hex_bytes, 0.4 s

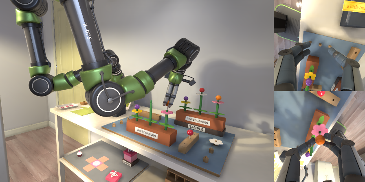R 141 157 670, -23 97 4, -17 0 -99, 18, tips 0 -18 145, 12 20 147, -12 15 146. L -117 189 882, -7 100 4, 51 0 86, 47, tips 0 33 145, 12 -31 147, -12 -32 147. Camera 1114, 0 16 99, 100 -3 0

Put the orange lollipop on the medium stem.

8207FB882800800800F9C8008008008008008008008008008008008008008008009FF800800800800800800800800800
